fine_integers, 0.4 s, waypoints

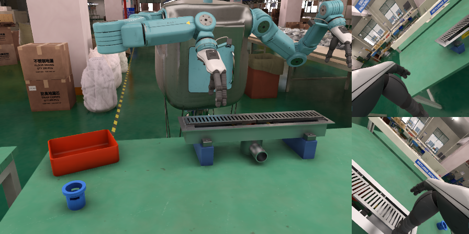R 471 -128 199, 4 1 -100, 99 -14 4, 96, tips 15 -12 123, 21 106 124, 4 106 125. L 319 464 241, 0 0 -100, -100 0 0, 96, tips 15 12 123, 21 -106 124, 4 -106 125. Base. Camera 1185 -457 438, -90 26 -36, 28 96 -1
47106,-12759,19878,23615,20415,575,9600,1507,-1207,12306,2121,10568,12423,405,10636,12531,31938,46413,24130,22209,-22216,-3,9600,1512,1196,12310,2121,-10564,12425,411,-10618,12530,0,0,0

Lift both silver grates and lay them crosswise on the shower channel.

46679,-13285,19673,23916,20095,244,9600,1500,-1198,12309,2123,10560,12426,403,10630,12534,31938,46419,24094,22207,-22214,-6,9600,1512,1196,12310,2121,-10564,12425,411,-10618,12530,-2,0,0
